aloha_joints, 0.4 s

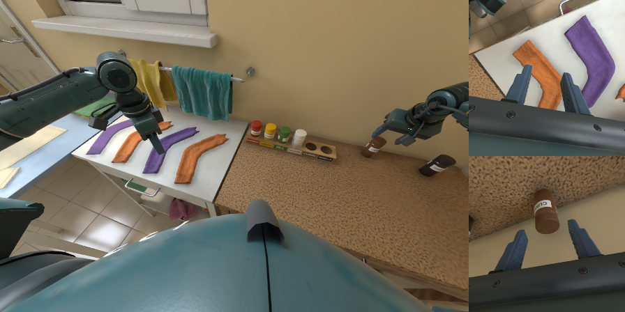R joints 84 63 -88 79 -107 66 -139, 580 -464 896, 39 -14 -91, 37 93 1, 60. L joints 70 64 -63 117 86 -101 5, 400 287 934, 0 0 -100, 71 70 0, 43. Torso joints 349. Base. Camera 106 11 1273, 64 9 -76, 14 -99 0
[1.229, 1.123, -1.102, 2.037, 1.508, -1.771, 0.083, 0.39, 1.466, 1.107, -1.545, 1.386, -1.876, 1.155, -2.419, 0.55, 0.349, 0.000, 0.000, 0.000]

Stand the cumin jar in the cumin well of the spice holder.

[1.229, 1.122, -1.103, 2.036, 1.508, -1.771, 0.083, 0.39, 1.454, 1.094, -1.547, 1.364, -1.880, 1.138, -2.421, 0.55, 0.349, 0.000, 0.000, 0.000]
